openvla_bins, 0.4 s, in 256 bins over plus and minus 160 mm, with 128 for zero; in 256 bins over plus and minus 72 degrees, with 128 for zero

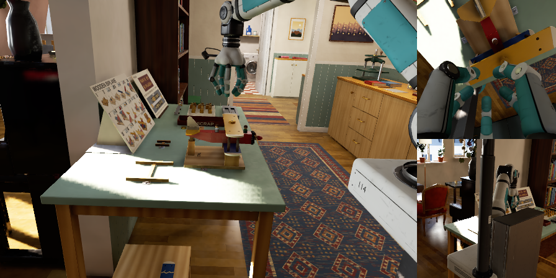R 70 -168 1005, -4 94 34, 99 -1 15, 44, tips 0 -30 146, 28 -9 147, 18 24 146, -18 24 147, -28 -10 146. Base. Camera 455, 4 -94 -34

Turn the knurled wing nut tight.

done
